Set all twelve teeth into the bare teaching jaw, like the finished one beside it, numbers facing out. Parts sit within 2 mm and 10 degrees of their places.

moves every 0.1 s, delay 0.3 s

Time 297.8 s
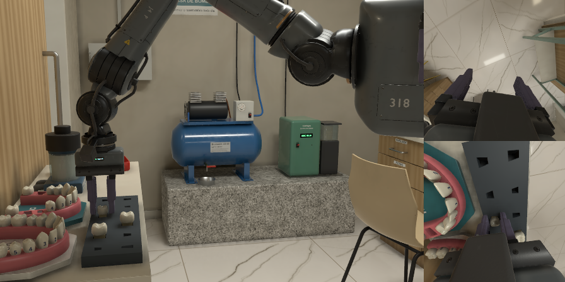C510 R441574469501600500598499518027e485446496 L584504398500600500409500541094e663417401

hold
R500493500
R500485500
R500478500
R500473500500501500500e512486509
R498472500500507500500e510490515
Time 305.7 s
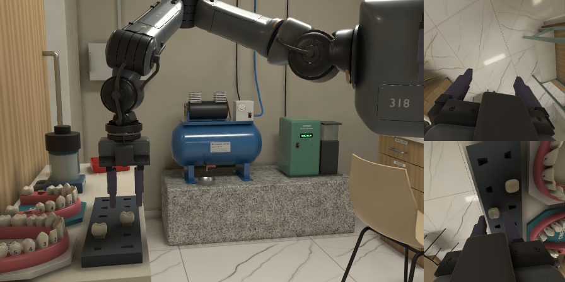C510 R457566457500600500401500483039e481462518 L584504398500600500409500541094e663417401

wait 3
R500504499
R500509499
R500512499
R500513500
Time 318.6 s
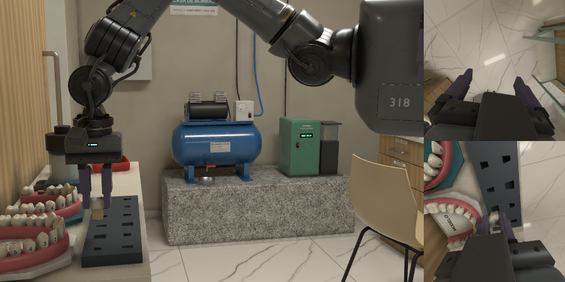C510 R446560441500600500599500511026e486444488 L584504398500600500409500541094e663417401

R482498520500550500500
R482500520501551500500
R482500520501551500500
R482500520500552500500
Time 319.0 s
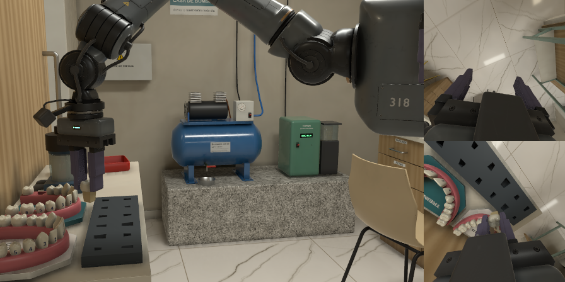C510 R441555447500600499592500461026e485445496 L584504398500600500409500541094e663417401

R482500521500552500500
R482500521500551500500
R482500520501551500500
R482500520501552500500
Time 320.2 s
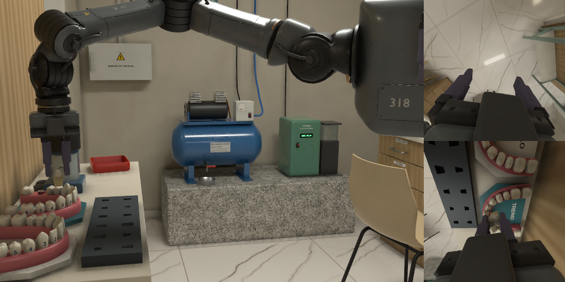C510 R416555476500600500403500474026e478465512 L584504398500600500409500541094e663417401

R483501520501552500500e496507493
R482501520500551501500e496507493
R482502520500551501500e495510491
R483501519500548500500
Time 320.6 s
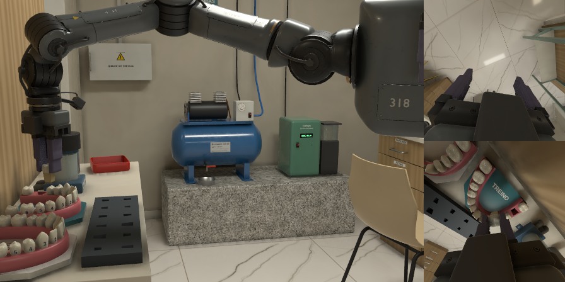C510 R408555485500600501414500551026e477467510 L584504398500600500409500541094e663417401

R485501516500542500500
R490501512500530500500
R494500508500519500500
R497500503500509500500
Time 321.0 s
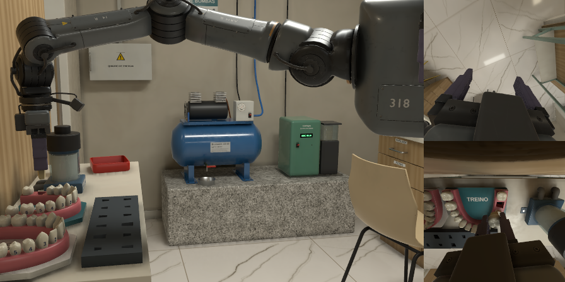C510 R401556493500600500471500596026e474472506 L584504398500600500409500541094e664417401

R499500500
hold
hold
hold
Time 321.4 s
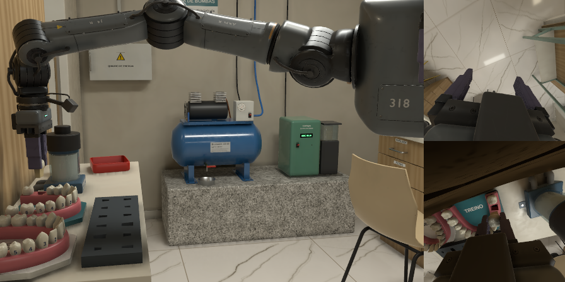C510 R399556496501600500496500600026e473475502 L584504398500600500409500541094e663417401

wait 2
R500506500
R501512501
R501518501
R500520500500500501500
R500520500
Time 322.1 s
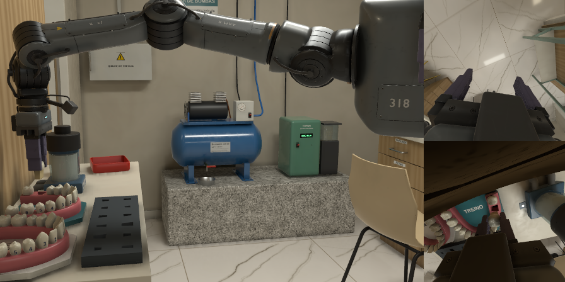C510 R399558496501600500496500600026e473475502 L584504398500600500409500541094e663417401

R500517500
R500514500
R500512500
R500509500
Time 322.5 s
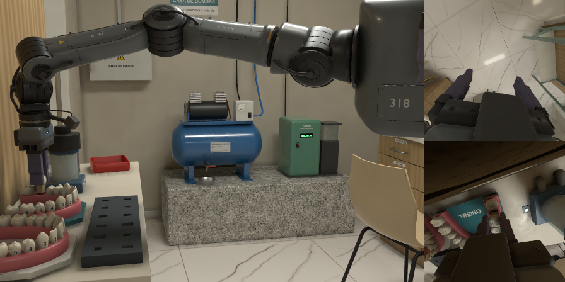C510 R399566496500600500496500600026e473479504 L584504398500600500409500541094e663417401

R499506500
R499503500
hold
hold
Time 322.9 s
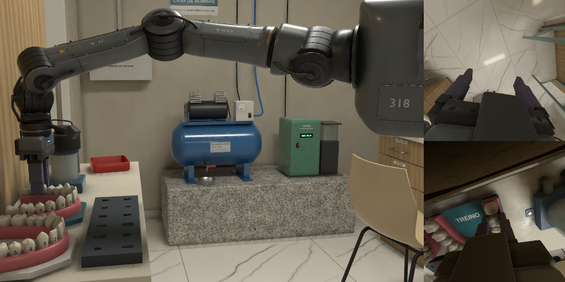C510 R399571496500600500496500600026e472481505 L584504398500600500409500541094e663417401

R500500500
hold
hold
hold
R500500500500500500511
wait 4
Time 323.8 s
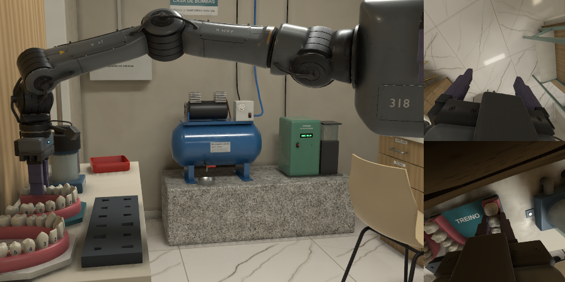C510 R399571496500600500496500600026e472481504 L584504398500600500409500541094e663417401

hold
R500495500
R501488500
R506476498
R512467495500500500540
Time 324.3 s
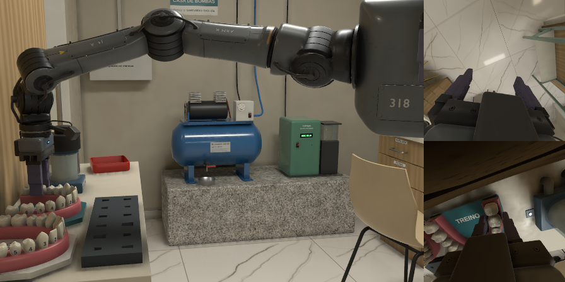C510 R399571496500600500496500600037e472481504 L584504398500600500409500541094e663417401

R516469494500500500540e508484520
R519476493500500499540e509484519
R521480492500500499540e510483518
R521480492500500500540e511480517
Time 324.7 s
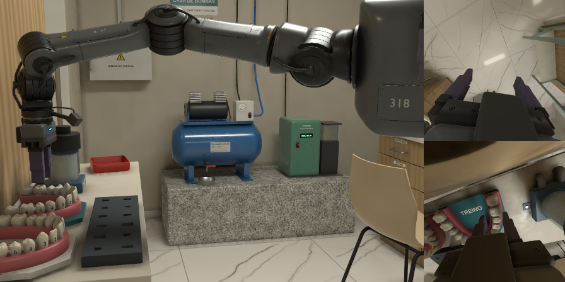C510 R401562495499600500496500600037e474477509 L584504398500600500409500541094e664417401

R524476490500500500532e514474516
R535469486e522461516
R540468485e527455513
R532476490e522465506
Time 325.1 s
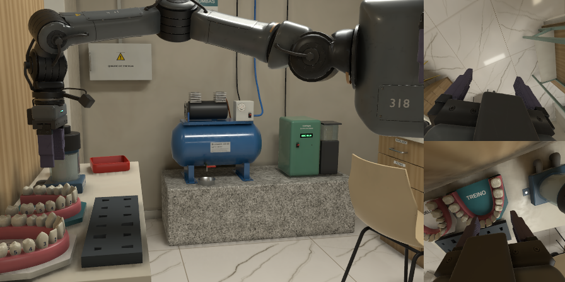C510 R409553492500600500496500600069e478469517 L584504398500600500409500541094e664417401

R519486493e513479501
R508494496e505490499
hold
hold
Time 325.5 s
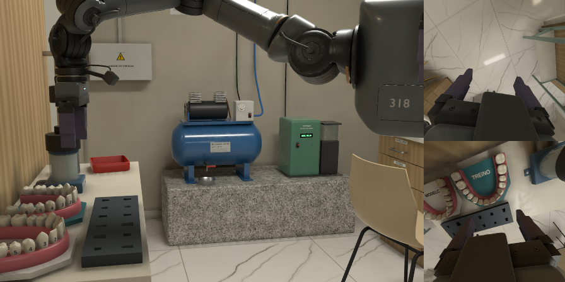C510 R425540486499600500496500600094e488453523 L584504398500600500409500541094e663417401

hold
hold
hold
hold
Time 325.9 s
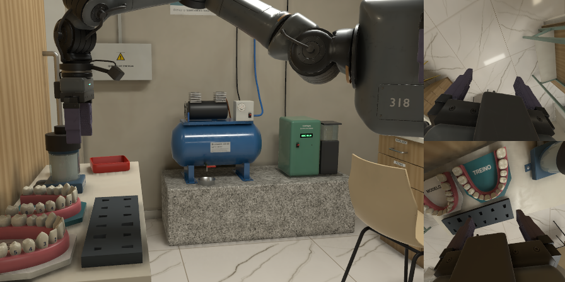C510 R427538486500600500496500600094e490450523 L584504398500600500409500541094e663417401

hold
hold
hold
hold
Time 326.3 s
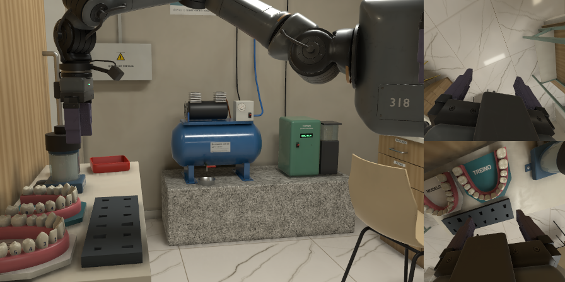C510 R427538485500600500496500600094e490450522 L584504398500600500409500541094e663417401

hold
hold
hold
hold
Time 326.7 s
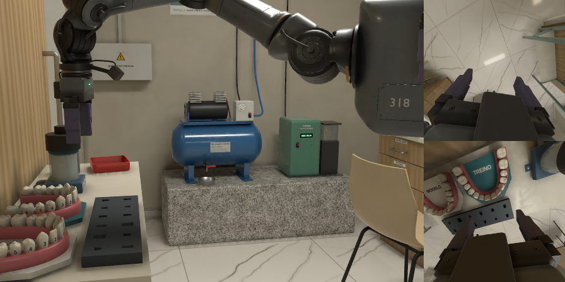C510 R427538485500600500496500600094e490450522 L584504398500600500409500541094e663417401

done
